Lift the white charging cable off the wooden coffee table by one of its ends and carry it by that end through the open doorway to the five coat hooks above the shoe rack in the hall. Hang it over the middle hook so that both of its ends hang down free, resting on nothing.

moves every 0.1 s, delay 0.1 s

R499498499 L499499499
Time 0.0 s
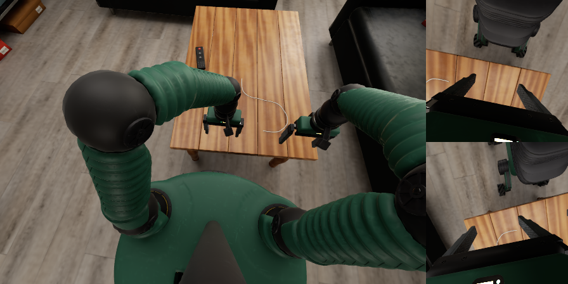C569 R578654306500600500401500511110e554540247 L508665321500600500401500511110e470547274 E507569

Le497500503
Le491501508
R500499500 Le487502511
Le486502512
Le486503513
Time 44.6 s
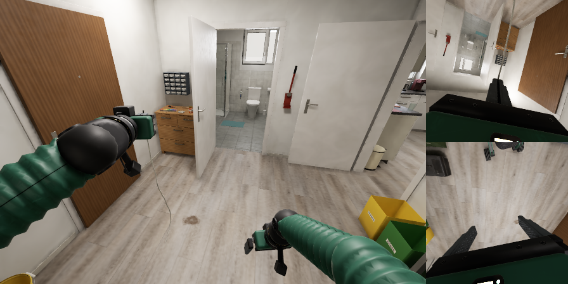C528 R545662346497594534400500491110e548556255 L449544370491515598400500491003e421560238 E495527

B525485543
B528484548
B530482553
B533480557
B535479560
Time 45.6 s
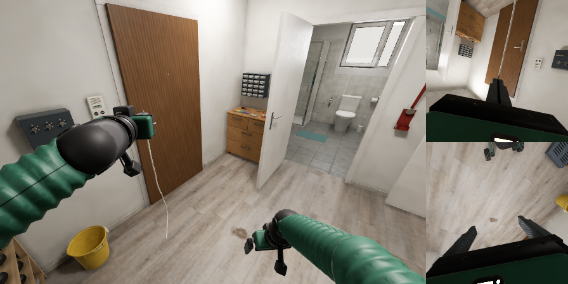C528 R544662346497594534400500491110e548556253 L449544370491515598400500491003e420560238 E495527

B546474578
B547474580
B547473581
B548473582
B549472583
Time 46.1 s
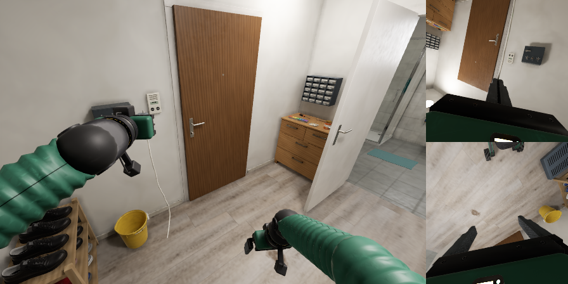C528 R544662346497594534400500491110e547556252 L449544370491515598400500491003e420560238 E495527

B549472583
B548473583
B548473583
B548473583
B548473581
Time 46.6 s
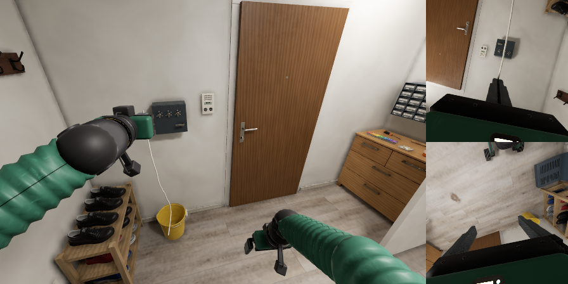C528 R544662346497594534400500491110e547556252 L449544370491515598400500491003e419560238 E495527

B547474579
B546474578
B544475576
B542475573
B541476570
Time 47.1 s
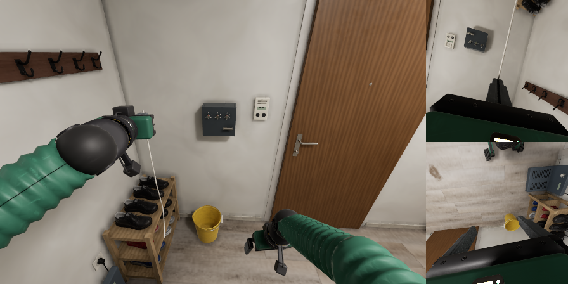C528 R544662346497594534400500491110e547556256 L449544370491516598400500491003e420560238 E495527

B539477567
B537479564
B535480561
B533481557
B530482552
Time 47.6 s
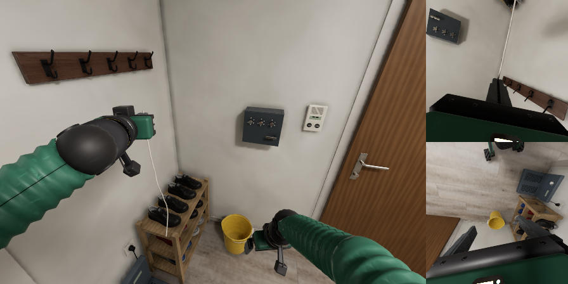C528 R544662346497594534400500491110e547556253 L449544370491516598400500491003e420560238 E495527

B527483547
B525484543
B522486539
B519488534
B516490528
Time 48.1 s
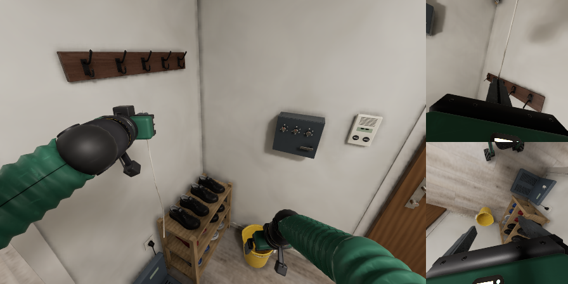C528 R544662346497594534400500491110e548556256 L449544370491516598400500491003e420560238 E495527

B513492523
B510494518
B507496512
B504497507
hold
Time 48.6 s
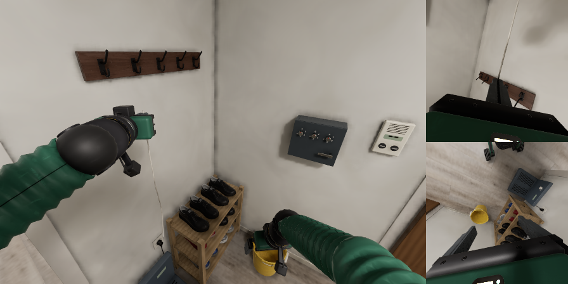C528 R545662346497594534400500491110e548556256 L449544370491516598400500491003e421560238 E495527

hold
hold
hold
hold
hold
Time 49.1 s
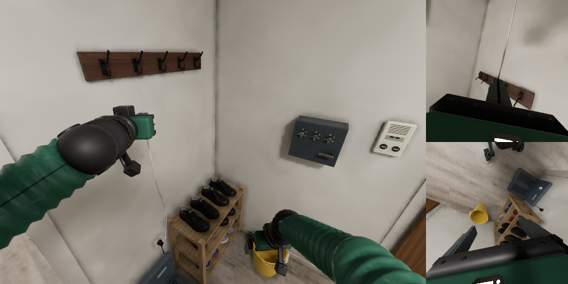C528 R545662346497594534400500491110e548556256 L449544370491515598400500490003e421560238 E495527

hold
hold
hold
hold
hold
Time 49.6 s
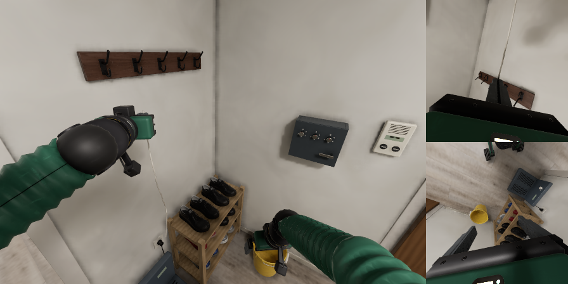C528 R545662346497594534400500491110e548556256 L449544370491515598400500490003e421560238 E495527

hold
hold
hold
hold
hold
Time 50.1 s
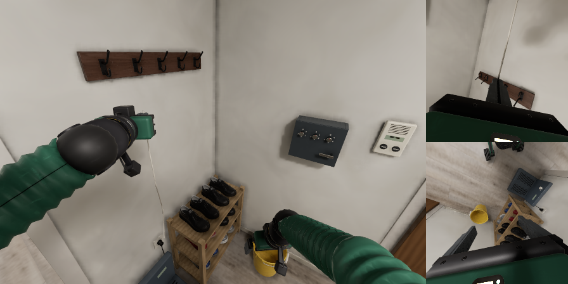C528 R545662346497594534400500491110e548556256 L449544370491515598400500490003e421560238 E495527

hold
B501499501
B503496504
B506491508
B509485513
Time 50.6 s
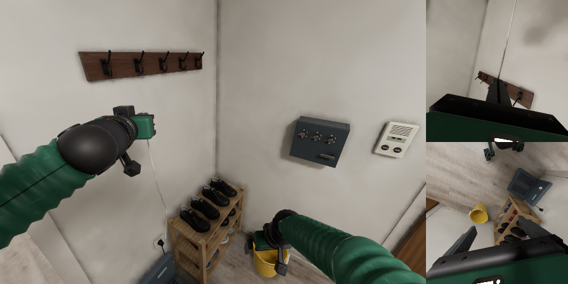C528 R545662346497594534400500491110e549556256 L449544370491515598400500490003e422560239 E495527

B513479518
B516474523
B520469527
B523464531
B526461535
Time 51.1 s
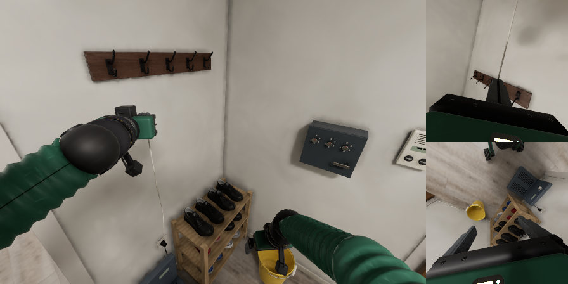C528 R546662346497594534400500491110e550556257 L450544370491515598400500491003e423560239 E495527

B529457539
B531454542
B533450545
B535448547
B537445549
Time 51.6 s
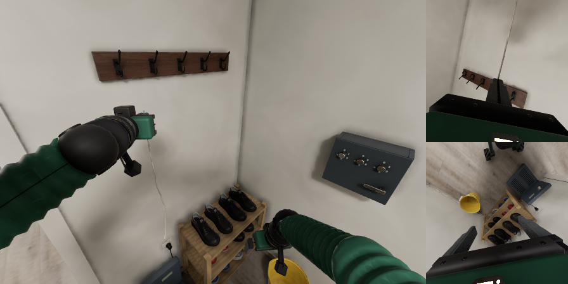C528 R545662346497594534400500491110e547556254 L449544370491515598400500491003e420560238 E495527

B539444550
B539443552
B539442553
B540442552
B540442552
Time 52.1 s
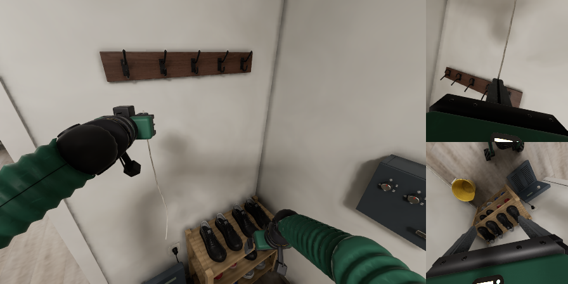C528 R544662346497594534400500491110e546556253 L449544370491515598400500491003e418560238 E495527

B539443552
B538444550
B537446548
B535448547
B533451545
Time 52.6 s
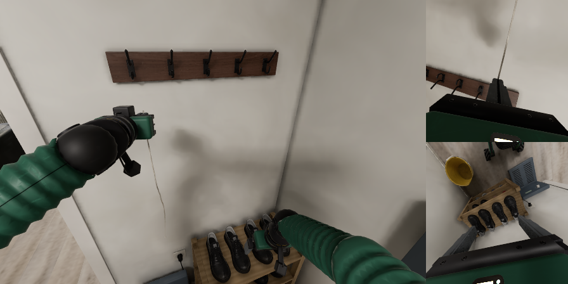C528 R544662346497594534400500491110e545556253 L449544370491515598400500491003e418560237 E495527

B531454541
B528458538
B525462535
B522466530
B519470526
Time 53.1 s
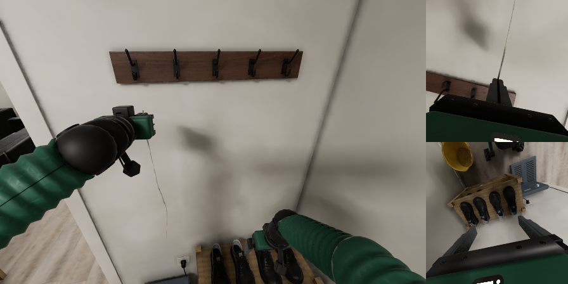C528 R544662346497594534400500491110e546556254 L449544370491516598400500491003e418560237 E495527

B516475522
B513480517
B509486513
B506492508
B502497503
